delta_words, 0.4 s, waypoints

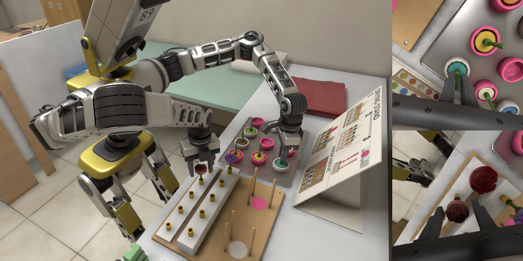R -9 599 588, 0 100 0, 94 0 33, 54. L 278 623 668, 0 100 0, 3 0 100, 11. Base. Camera 1489, -2 60 80, 100 4 0

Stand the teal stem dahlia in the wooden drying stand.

R left 1 up 5 tipaway 0 L up 6 near 1 close 5 B500500500
